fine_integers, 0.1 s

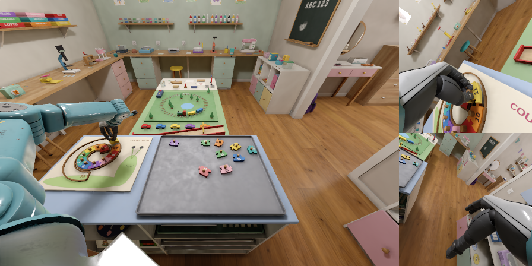R 311 -481 352, 0 0 -100, 100 0 0, 96, tips 15 -12 123, 21 106 124, 4 106 125. L 394 690 58, -16 7 -98, 20 -97 -10, 3, tips 15 -37 124, 24 -55 126, 6 -54 125. Base. Head 29 41. Camera 175 42 530, 66 37 -65, 49 -87 0
31099,-48057,35185,22203,22224,23,9600,1504,-1202,12307,2122,10564,12425,404,10632,12533,39425,69018,5787,-30285,-3222,2320,289,1529,-3675,12431,2443,-5505,12591,629,-5422,12545,0,0,0,5141,7099

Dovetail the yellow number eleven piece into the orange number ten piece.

31115,-48053,35177,22202,22226,21,9600,1500,-1198,12309,2123,10560,12426,403,10630,12534,39421,68951,5641,-30276,-3078,2248,0,1603,-4370,12226,2323,-5062,12446,615,-5123,12421,-3,20,0,5135,7099
